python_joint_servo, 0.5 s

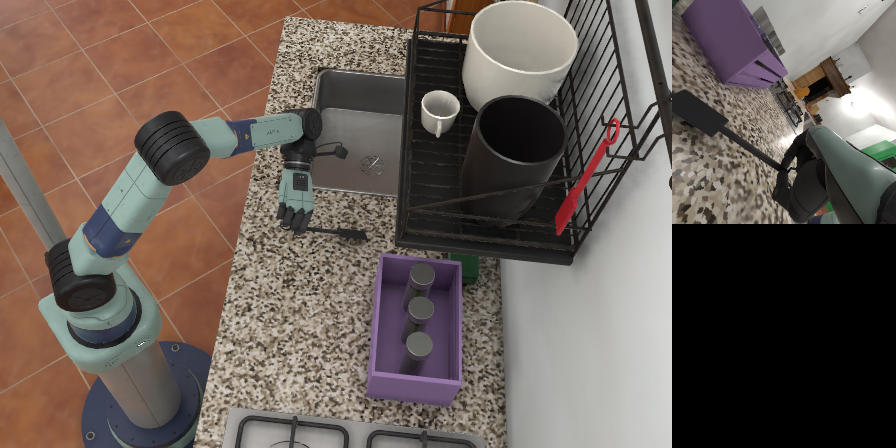R joints -73 39 21 86 -50 108 125, 173 422 58, 15 -44 -89, 85 -40 34, 0, tips 18 35 106, 19 53 108, 6 45 63, -10 43 56, -22 42 51. Camera 824 -57 1329, -40 37 -84, 63 77 4
arm.servo_j([-1.282, 0.673, 0.372, 1.504, -0.866, 1.892, 2.186])
arm.gripper.move(0.000)
arm.move_thumb(0.018, 0.035, 0.106)
arm.move_index(0.019, 0.053, 0.108)
arm.move_middle(0.006, 0.045, 0.063)
arm.move_ring(-0.010, 0.043, 0.056)
arm.move_little(-0.022, 0.042, 0.051)

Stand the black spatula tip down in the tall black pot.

arm.servo_j([-1.500, 0.651, 0.106, 1.580, -1.105, 1.860, 1.861])
arm.move_thumb(0.019, 0.045, 0.102)
arm.move_index(0.022, 0.041, 0.100)
arm.move_ring(-0.010, 0.042, 0.057)
